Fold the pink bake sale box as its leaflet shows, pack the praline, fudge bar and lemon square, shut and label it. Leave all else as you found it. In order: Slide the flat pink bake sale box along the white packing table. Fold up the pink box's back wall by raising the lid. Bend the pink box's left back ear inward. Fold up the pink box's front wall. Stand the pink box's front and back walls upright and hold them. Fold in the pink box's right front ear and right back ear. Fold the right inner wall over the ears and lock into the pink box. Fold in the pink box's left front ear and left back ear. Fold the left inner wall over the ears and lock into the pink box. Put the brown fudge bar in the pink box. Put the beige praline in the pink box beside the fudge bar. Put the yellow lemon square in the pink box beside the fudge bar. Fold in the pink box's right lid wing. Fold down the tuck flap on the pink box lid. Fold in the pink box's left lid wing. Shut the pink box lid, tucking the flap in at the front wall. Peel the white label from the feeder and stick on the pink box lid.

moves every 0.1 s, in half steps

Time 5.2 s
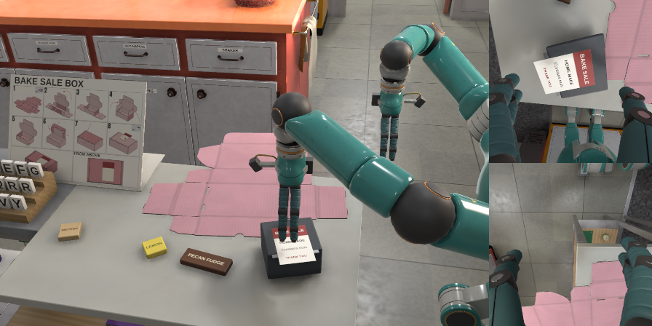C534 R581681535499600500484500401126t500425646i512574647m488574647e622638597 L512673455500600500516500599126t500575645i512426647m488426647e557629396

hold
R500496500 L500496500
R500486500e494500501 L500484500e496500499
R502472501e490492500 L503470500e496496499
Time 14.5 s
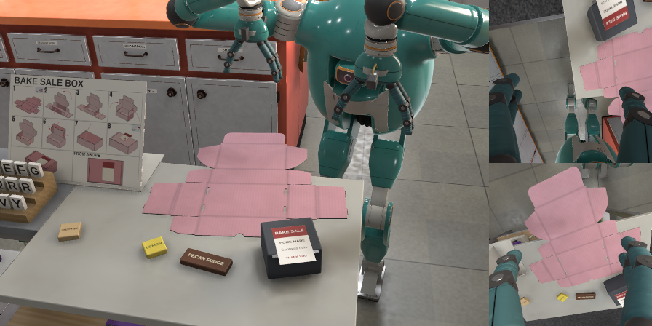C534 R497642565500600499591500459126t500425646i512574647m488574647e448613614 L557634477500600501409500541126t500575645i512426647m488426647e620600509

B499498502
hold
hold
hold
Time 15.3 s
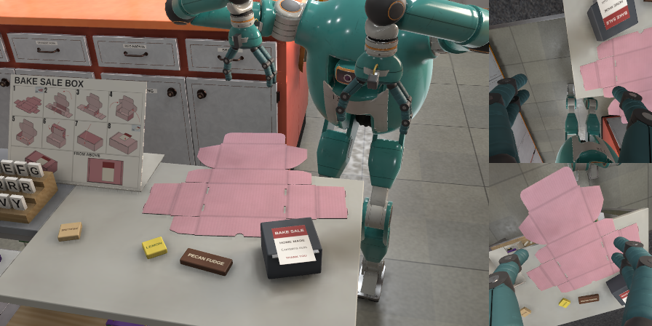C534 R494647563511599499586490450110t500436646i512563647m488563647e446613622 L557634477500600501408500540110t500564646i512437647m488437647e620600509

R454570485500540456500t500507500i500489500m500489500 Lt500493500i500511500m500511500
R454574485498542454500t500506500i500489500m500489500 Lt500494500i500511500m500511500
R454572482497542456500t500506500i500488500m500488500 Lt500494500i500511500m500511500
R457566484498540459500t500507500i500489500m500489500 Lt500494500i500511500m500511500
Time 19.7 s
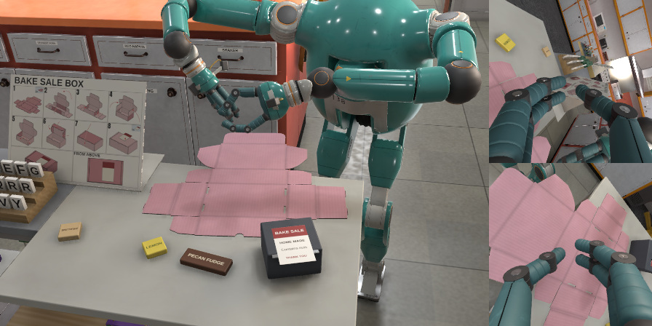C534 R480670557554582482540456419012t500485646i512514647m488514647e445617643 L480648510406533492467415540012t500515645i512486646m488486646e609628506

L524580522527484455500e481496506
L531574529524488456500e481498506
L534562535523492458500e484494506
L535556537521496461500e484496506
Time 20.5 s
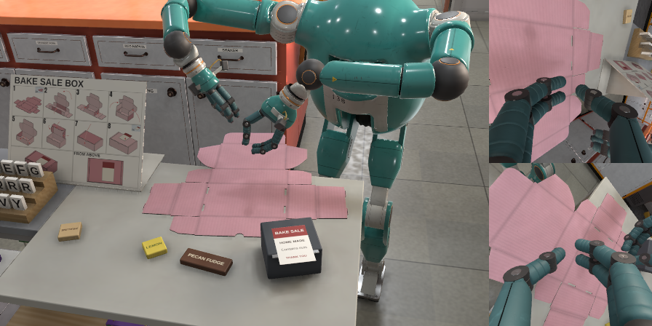C534 R480670557554582482540456419012t500485646i512514647m488514647e445617643 L494674524439579501421439511012t500515645i512486646m488486646e603627508

L524518522507502483500
L516510516504502488500
L509506509503500492500
L503502502502500497500
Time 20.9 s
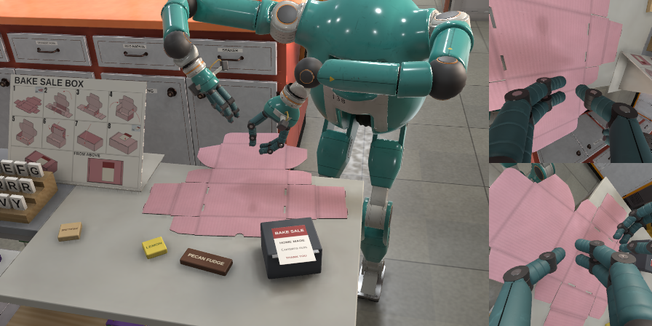C534 R480670557554582482540456419012t500485646i512514647m488514647e445617643 L498677528447585505416447509012t500515645i512486646m488486646e602626509

hold
hold
L500504500506488499500
L501508498514474495500
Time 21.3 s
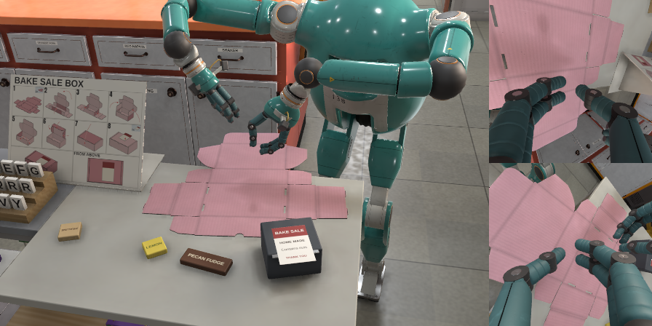C534 R480670557554582482540456419012t500485646i512514647m488514647e445617643 L498677528447585505415447506012t500515645i512486646m488486646e602627509

L503514500521456491500
L504516498528440488500
L504520498533430485500
L505522496536426484500
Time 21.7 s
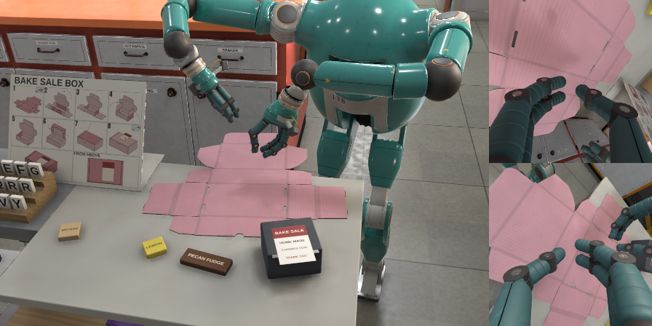C534 R480670557554582482540456419012t500485646i512514647m488514647e445617643 L499681527453588502418458461012t500515645i512486646m488486646e599628510

L505522496536424484500
L505522496536422484500e483504507
L504522498533422485500e481500509
L503522500529420484500e480502510
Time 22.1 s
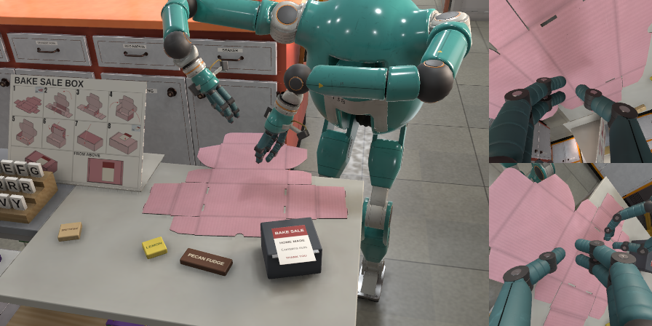C534 R480670557554582482540456419012t500485646i512514647m488514647e445617643 L500686527463593502451483414012t500515645i512486646m488486646e596629511

L501522498526420484500e476504512
L500526500523418485500e472506515
L501524498522416484500e471506516
L501524498522418484500e471508516
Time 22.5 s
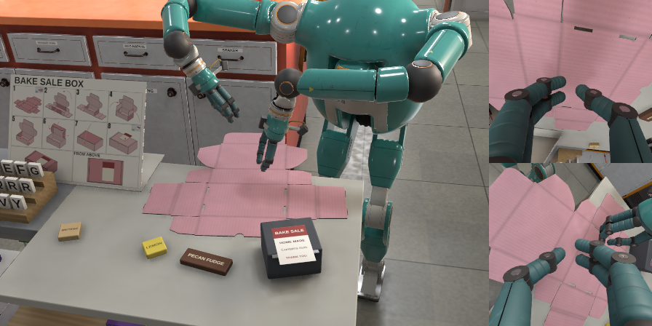C534 R480670557554582482540456419012t500485646i512514647m488514647e445617643 L501691527473596500509502400012t500515645i512486646m488486646e590630514

L501524498519418484500e473508517
L501522498518418486500e474508516
L500522500515414486500e474508519
L498524499511416485500e473508520
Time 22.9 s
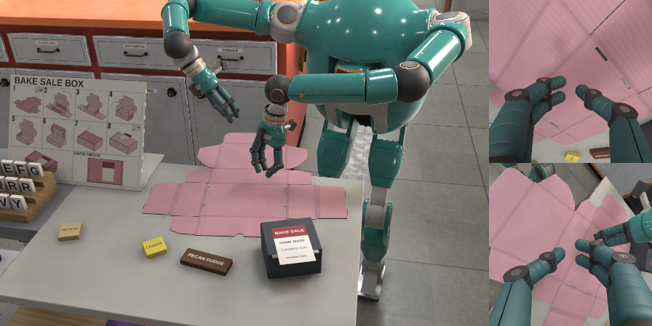C534 R480670557554582482540456419012t500485646i512514647m488514647e445617643 L502696526485599500565511425012t500515645i512486646m488486646e585632518

L498522499508414486500
L500524500507416487500
L500524500505424489500
L501528498504436491500
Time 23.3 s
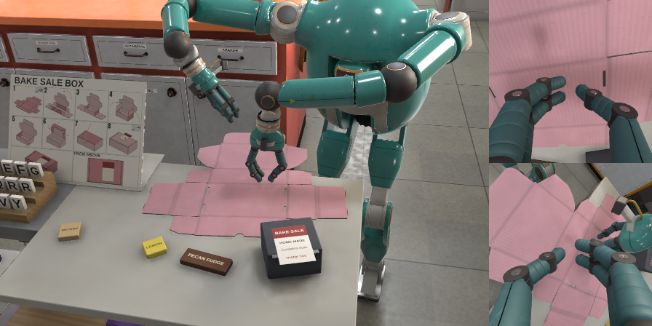C534 R480670557554582482540456419012t500485646i512514647m488514647e445617643 L502701526495600499597505476012t500515645i512486646m488486646e579635522

L498528499503456492500
L500528500501478496500
L500524500501490498500
L500518500
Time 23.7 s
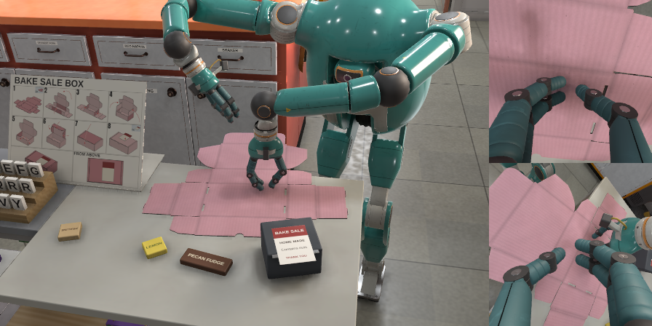C534 R480670557554582482540456419012t500485646i512514647m488514647e445617643 L502707526499600500600501498012t500515645i512486646m488486646e577638525

L500512500
L500508500
hold
hold
hold
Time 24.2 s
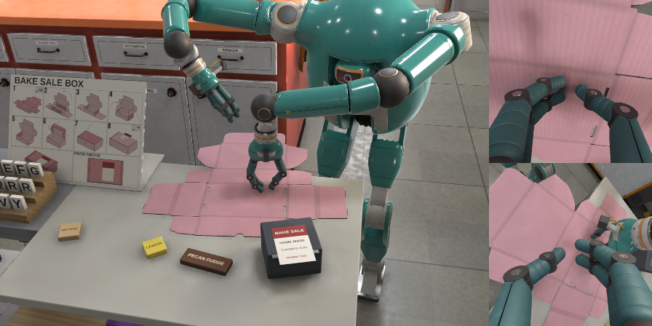C534 R480670557554582482540456419012t500485646i512514647m488514647e445617643 L502708526499600500600501498012t500515645i512486646m488486646e577639525

L500508500498500499500
L502508501500502497500t500501501
L506510502501502496500
L516510504501504496500t500502501e510496493
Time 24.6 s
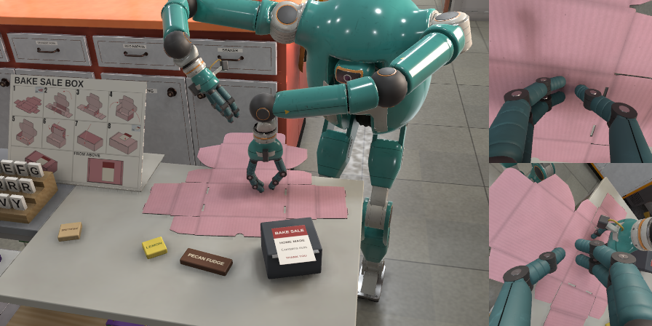C534 R480670558554582482540456419012t500485646i512514647m488514647e445617643 L502708526501600500600499498011t500514645i512486646m488486646e576639526

L529510508
L536510508501506498500
L536510508501506498500t500503501
L529510508i500499501
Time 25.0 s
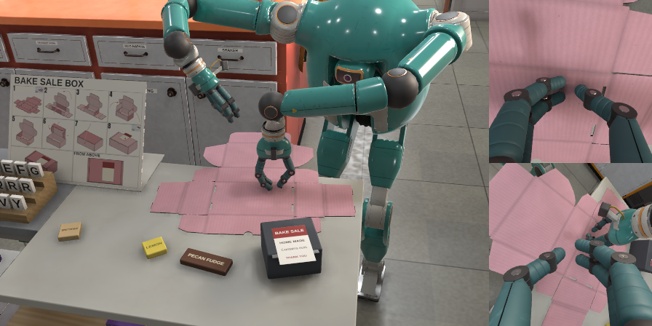C534 R480670557554582482540456419012t500485646i512514647m488514647e445617643 L508708528501600500600499495011t500514645i512486646m488486646e581638521

L521510505500504497500t500504501m500499501
L512510504
hold
L504510501501500498500
Lt500502501
L507510500
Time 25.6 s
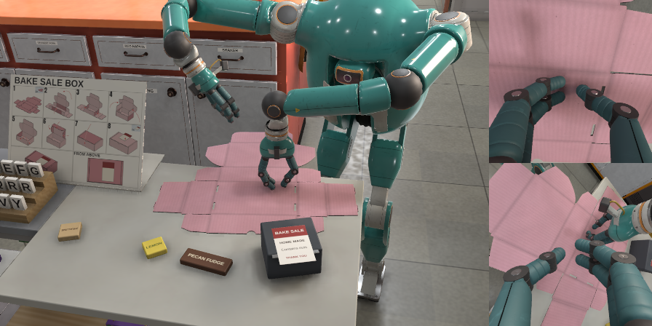C534 R480670557554582482540456419012t500485646i512514647m488514647e445617643 L510708529501600500600499493014t500516645i512485647m488486647e583638520

L513510499501502498500
L521512498501504498500
L535512496500506497500
L549512493500510497500
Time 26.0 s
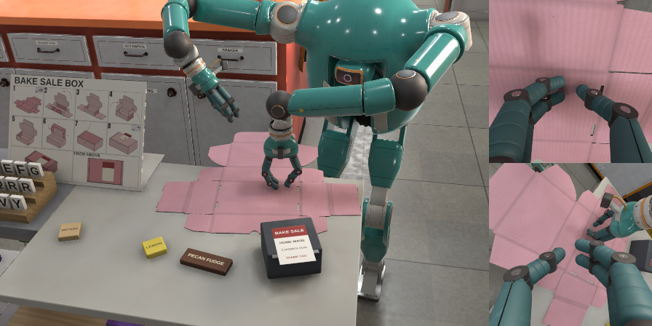C534 R480670558554582482540456419012t500485646i512514647m488514647e445617643 L513708528501600500600499491014t500516646i512485647m488485647e586637517

L557512492500510497500i500501500
L560512492500510497500t500501500
L560512492501512498500e551496473
L560512492501512498500
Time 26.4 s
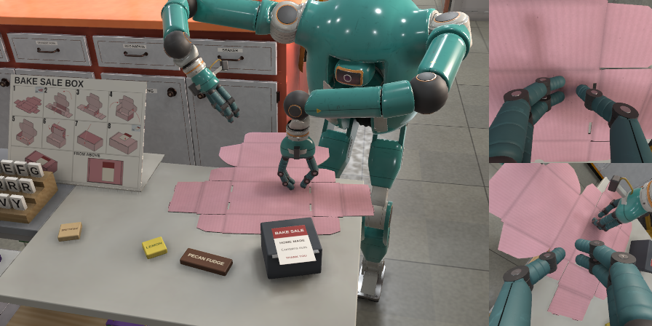C534 R480670558554582482540456419012t500485646i512514647m488514647e445617643 L524708527500600499599500483014t500516645i512485647m488485647e596637511

L560512492500510497500t500501501
L562512493501510496500m500501500
L562512493501512496500t500501501
L562512493501512496500
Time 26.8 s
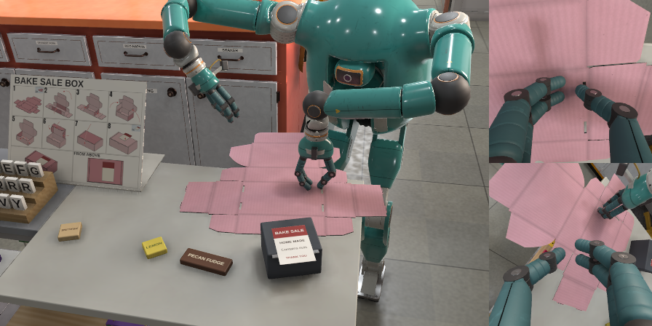C534 R480670558554582482540456419012t500485646i512514647m488514647e445617643 L536708525500600499597500476013t500515645i512485646m488485647e607636507

L560512492500510497500m500501500
L555512493500510497500t500501500m500501500
L543510494502508497500t500501500
L532510496502506497500t500501500i500500501
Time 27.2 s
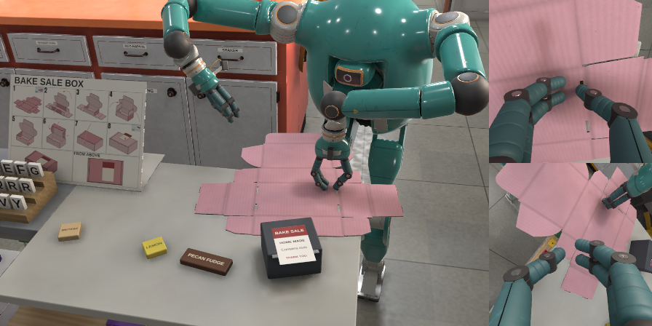C534 R480670558554582482540456419012t500485646i512514647m488514647e445617643 L546708524500600500595500470012t500515646i512486646m488486646e617635505

hold
hold
Lm500499501
Li500499502
R500502500
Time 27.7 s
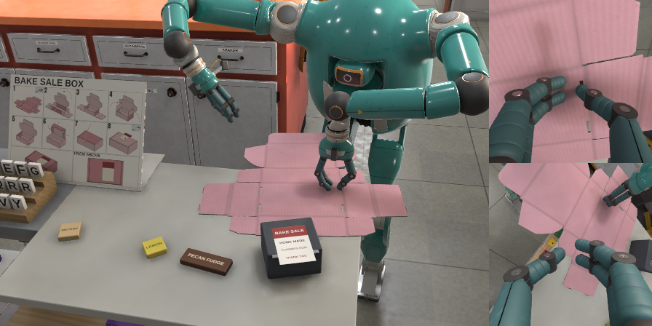C534 R480670558554582482540456419012t500485646i512514647m488514647e445617643 L547708524500600500595500469012t500515645i512486646m488487646e618635504

R499510504497494500500
R497522510493486500500 Lm500498501
R495538521486474499500 Li500498501
R493550530480464500500
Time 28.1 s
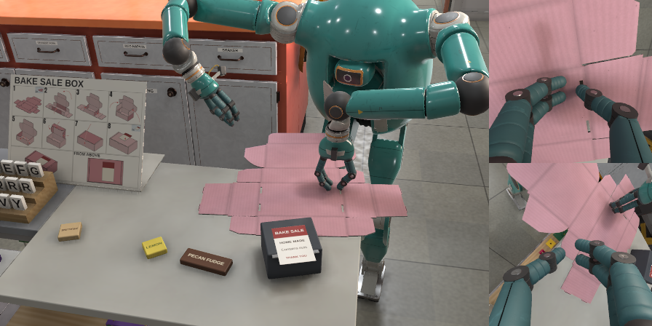C534 R479676561557581484550450429012t500485646i512514647m488514647e445617644 L547708524500600500595500469012t500516646i512486647m488487646e618635504

R493560534477460501500
R492564536476458500500 Lm500497501
R492564536476456500500
R492564536476454500500
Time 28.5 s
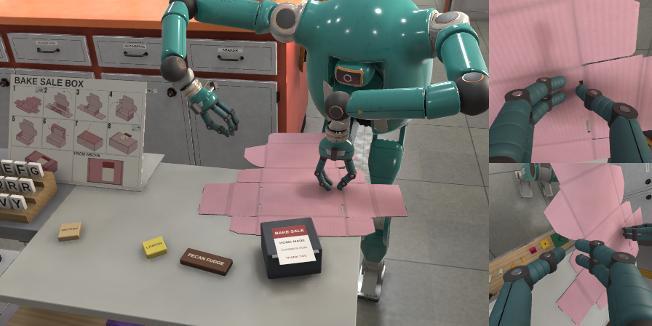C534 R478688568561578487566441454012t500484646i512514647m488514647e445619647 L548708524500600500595500469012t500516645i512486646m488486646e618635504

R493564534476456500500 Li500497501
R493564534477458501500
R497564528482466502500 Li500497502m500497501
R503564520487476501500
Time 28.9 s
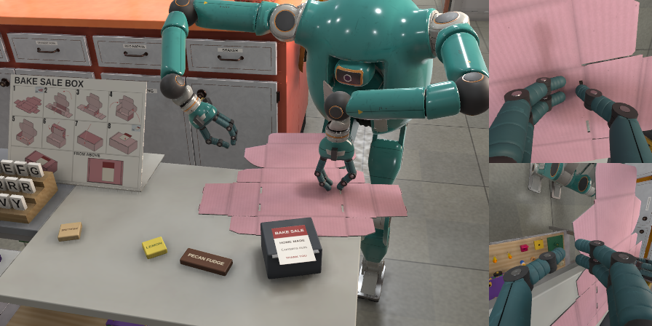C534 R477704576564577493576436488012t500484646i512514647m488514647e445624647 L548708524500600500595500469012t500515645i512486646m488486646e618635504

R510562510493486500500
R516556502
R523542499499500502500 L506512499m500496502
R527528500
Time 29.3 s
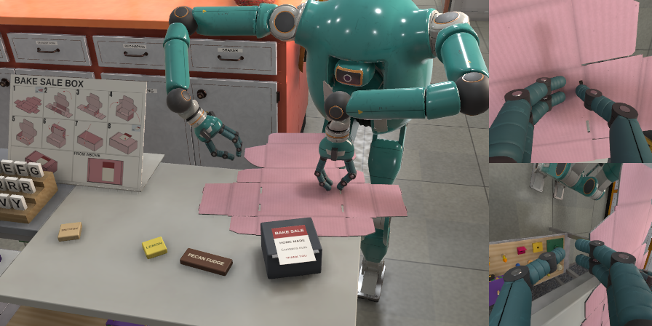C534 R481714577564577494576436493012t500484646i512514647m488514647e444631646 L548708524500600500595500469012t500515645i512486647m488486646e618635504

R533514506500504500500 L511512498
R536504511500508500500 L514512498e506496499
R540500516500510500500i500501500m500501500 L517512497
R540500519500512500500 L518512498i500496501m500497501
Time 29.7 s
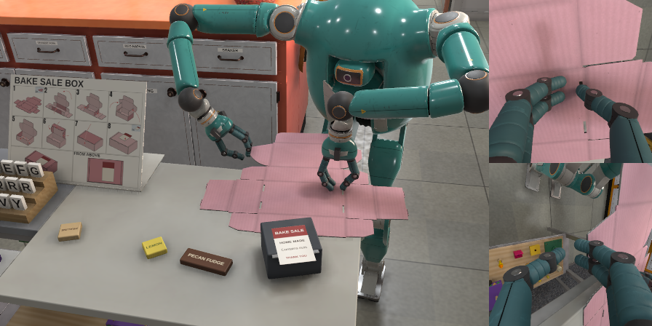C534 R489715580564577490576436488011t500484646i512513646m488513646e444630648 L550708523500600500595500468013t500516646i512486647m488485647e620634504

R539500521500512500500i500502500 L520512497500500497500
R538500520500512500500m500503501 L520512497
R536500518500512500500i500503501 L520512497
R536502518500512500500 L520512497
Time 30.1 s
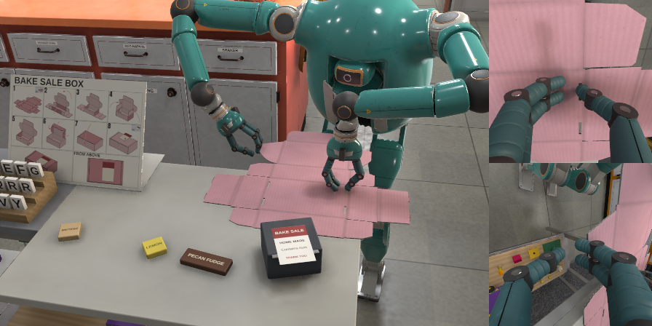C534 R497715584562577484574436482012t500484646i512514646m488514647e445625651 L553708523501600499595499468014t500516645i512485646m488484647e623633504

R536500516500512500500m500503501 L520512497m500499501
R534500515500510500500m500503500 L518512498i500497502
R525500510500506500500 L516512499m500500501
R515502506500504500500 L511512498
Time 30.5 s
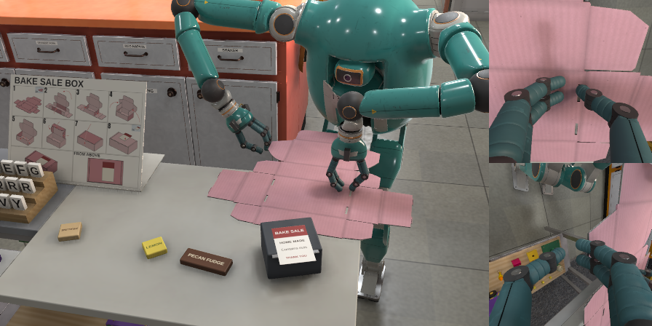C534 R503715587561576480573436477013t500484646i512515647m488515646e446622652 L555708522500600499595499469014t500516646i512485647m488484647e626633503

R508502503 L508512499
Lm500501501
Ri500501500m500501501 Lt500499500
hold
Ri500499500 Lm500502500
hold
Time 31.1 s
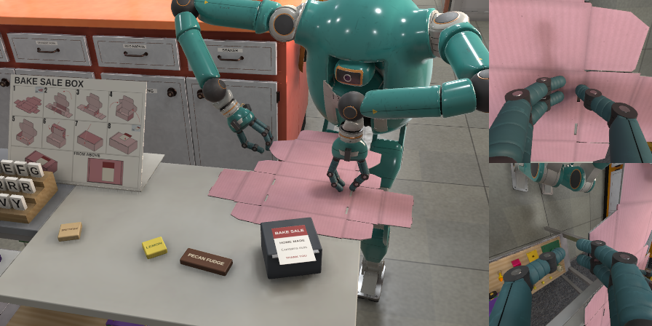C534 R503715587561576480573436477014t500484646i512515647m488515647e446622653 L556708522500600499595500468013t500515646i512486647m488484647e626633503

Re501510506 Li500496501
Rm500500501e501516516
Rm500500501 Lm500503500
R501500498m500499500e502518514
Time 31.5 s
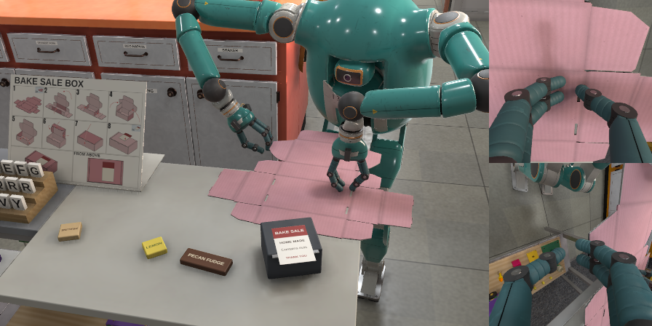C534 R503715587561576480573435476013t500484646i512515647m488515647e446624654 L556708522500600499595499468013t500515646i512486647m488484647e626633503

R502500497e503526517 Lt500501500
R503502500503500500500e504532522
Rm500501500e502536524 Lm500504500
Re506542526
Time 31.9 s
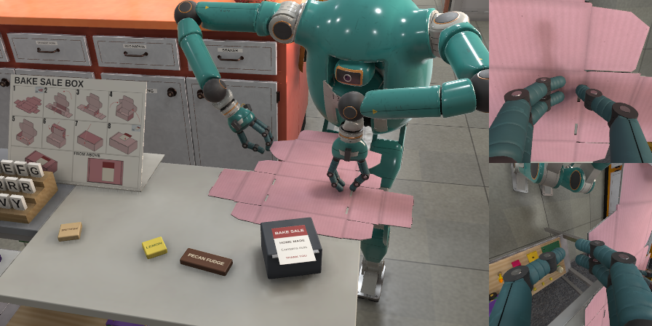C534 R503715587561577480573436476013t500484646i512514647m488514647e447631659 L556708522500600499595499468014t500516646i512485647m488485647e626633503

Re509548529
R503502500500498500500m500501500e512558535
Re515564533
Re519568531
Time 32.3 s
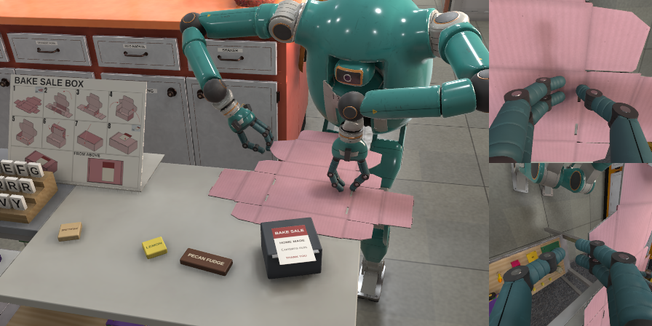C534 R503715587561577480573436476013t500484646i512514647m488514647e449643665 L556708522500600499595499468013t500516646i512485647m488486647e626633503

Rm500502500e525576533 Lt500499500
Re531580529
Re531574522 Lm500503499
hold
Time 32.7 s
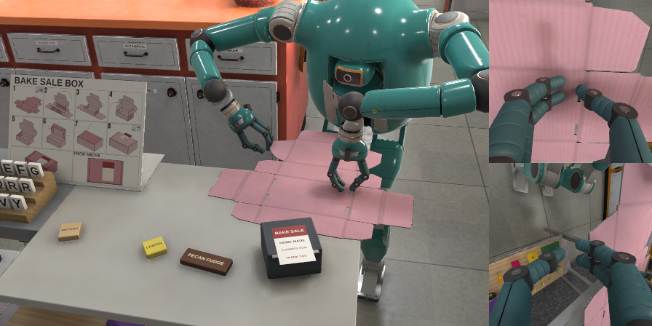C534 R503715587561576480573436476013t500484646i512514647m488514646e455659671 L556708522501600499595499468012t500515645i512485646m488487646e626633503

hold
Re502504501 Lm500499500
Lt500501500
hold
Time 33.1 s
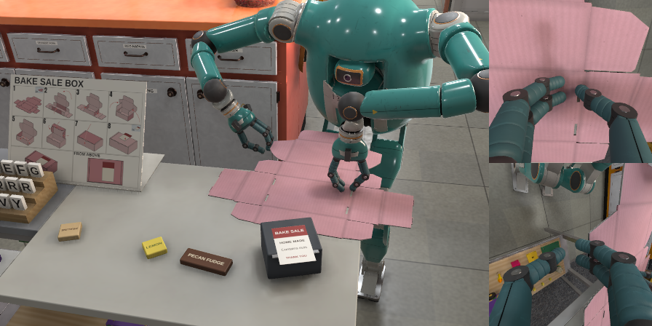C534 R503715587561577480573436476013t500484646i512514647m488514646e456661672 L556708522501600500595499469012t500515645i512484646m488487646e626633503

R498500499 L503510500i500498501m500499500
R494500501 L503504500i500498502
R489500505498502499500 L503494500500498500500m500498501
R486502509496502495500m500499500 L501482496502490501500i500499502
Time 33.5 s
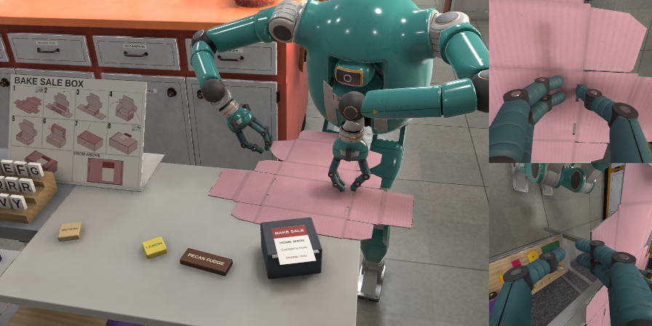C534 R502715588562576479572435476013t500484646i512514647m488515646e457660673 L556707522501600500595499470014t500515645i512483648m488486647e626633503

R485504511497500488500m500499500 L493474493503476502500i500501500m500499500
R487504511494500478500 L486476485505454506500i500502499
R491506509489502470500 L484484478509436509500i500502499
R497508508487500466500 L481488474512426511500i500502499e516500499
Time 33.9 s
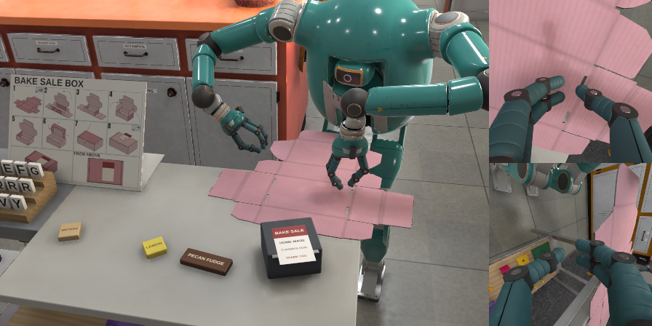C534 R500716590574563475559422480013t500484646i512514647m488515646e461664677 L553703518495600505600505507013t500515645i512484647m488485646e628632503

R498508506487500463500 L479490475512422511500e516500499
R496508505488500462500 L477490474512420511500e514504501
R497508508487500463500 L478490472515418511500e514506501
R497508508488500465500 L481492472517418510500e517508500
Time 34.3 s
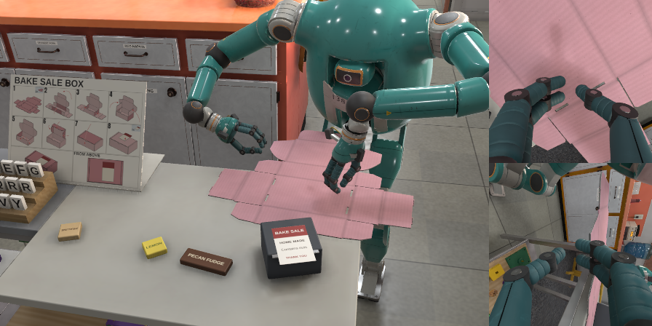C534 R499717591588538470536407488013t500484646i512514647m488515646e467674678 L548701512483598508577508563013t500515645i512485647m488485646e632632503

R498510506488500465500 L482494470522420511500e519512501
R498508506487500463500 L483494468527422510500e519514501
R500510507488500462500 L486498465532424511500e523516502
R500510507490500463500 L487500466533424509500e520518502
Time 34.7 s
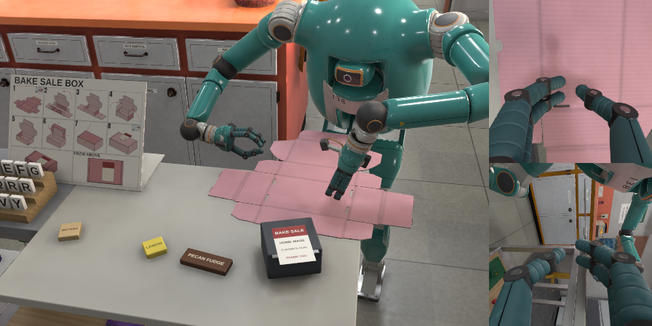C534 R499718593594509468509400497013t500484646i512514647m488515646e473684675 L545700505470594515530495595013t500515645i512485647m488485646e636635503

R498508506488500465500 L485496467533426509500e520516502
R498508506487500466500 L485500467535424510500e520516502
R499508504488500469500 L485500467537426510500
R500506503492498477500 L483496468540428506500
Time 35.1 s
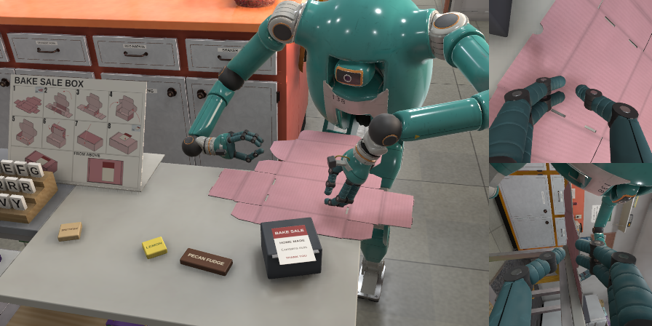C534 R499719594593484468485401506013t500484646i512514647m488514646e478692669 L541699498455587518477469592013t500515645i512485647m488485646e640639504

R500504503496498485500 L482498470544430504500
L478496469548432505500
L477496471551436505500
L477498474551440505500e496514502
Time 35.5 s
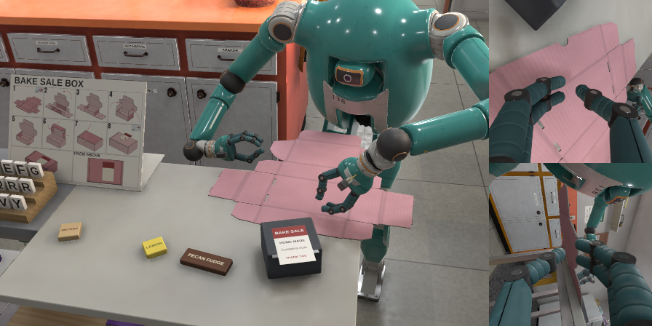C534 R499719594593479469480402507013t500484646i512514647m488514646e479694667 L536698492442578523441440554013t500515645i512485647m488485646e640643504

L480496476544446504500
L486496482532460503500
L491500489520474502500
hold
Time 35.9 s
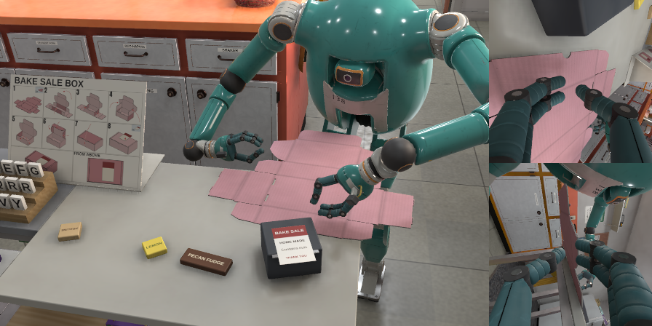C534 R499720594593479469481402507013t500484646i512514647m488514646e479694667 L533698488434572522432431523013t500515645i512485647m488485646e640645505

hold
L499498502500500500500
hold
L500500500
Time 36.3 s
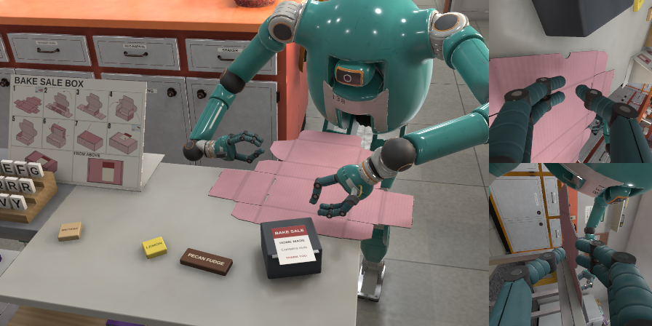C534 R499720594593479469481402507013t500484646i512514647m488514646e479694667 L533697489434572522432430523013t500515645i512485647m488485646e640645505

R503504500 L500502500
R512512494500500497500 L500508500
R524520488497500493500 L500516500
R541526480497502490500 L500528500
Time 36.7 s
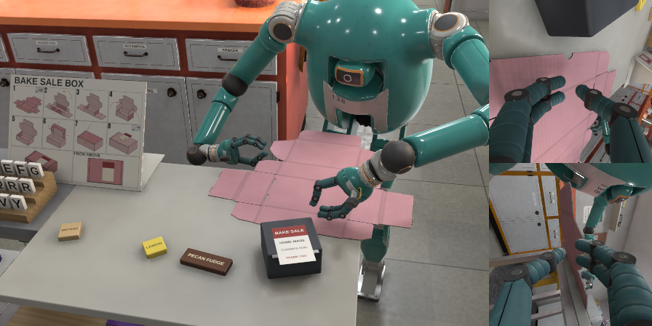C534 R503722592592476469477403508013t500484646i512514647m488514646e481696665 L533700489434572522432430523013t500515645i512485647m488485646e640646505

R559528476497502488500 L500534500
R573520471497500488500 L503532500500502500500
R581510470495500489500e539526486 L503526500
R579504473497500490500e536522491 L500520500
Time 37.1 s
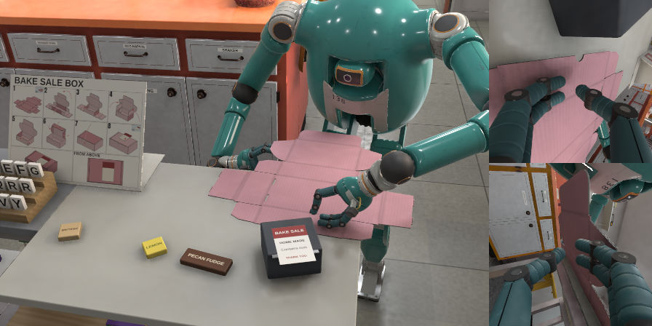C534 R517726587590468469470405511013t500484646i512514647m488514646e489703661 L534705489434572523432430524013t500515645i512485647m488485646e639650506

R571500477497500490500e536520494 L500516500
R554500483497500493500 L500512500
R533500489 L500512500i500499500m500499501
R514500495
